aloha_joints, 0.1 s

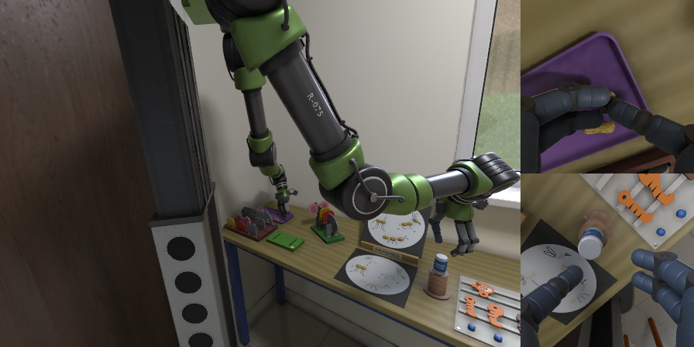R joints -10 21 71 -140 87 -83, 582 -57 962, 0 0 -100, 5 -100 0, 43, tips 0 -31 146, 12 30 147, -12 30 147. L joints 74 12 56 18 -104 26, 212 553 805, 0 0 -100, 19 -98 0, 0, tips 0 9 129, 12 -6 130, -12 -10 131. Torso joints 809. Base. Camera 61 -604 1381, 3 96 -27, 99 -6 -9
[1.289, 0.208, 0.976, 0.312, -1.815, 0.452, 0.00, 0.000, 0.009, 0.129, 0.012, -0.006, 0.130, -0.012, -0.010, 0.131, -0.180, 0.365, 1.233, -2.449, 1.510, -1.456, 0.34, 0.000, -0.031, 0.146, 0.012, 0.030, 0.147, -0.012, 0.030, 0.147, 0.809, 0.000, 0.000, 0.000]

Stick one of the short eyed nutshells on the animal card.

[1.279, 0.139, 1.111, 0.320, -1.842, 0.461, 0.00, 0.000, 0.007, 0.128, 0.012, -0.006, 0.130, -0.012, -0.007, 0.129, -0.179, 0.365, 1.234, -2.448, 1.511, -1.457, 0.35, 0.000, -0.031, 0.146, 0.012, 0.030, 0.147, -0.012, 0.030, 0.146, 0.809, 0.000, 0.000, 0.000]
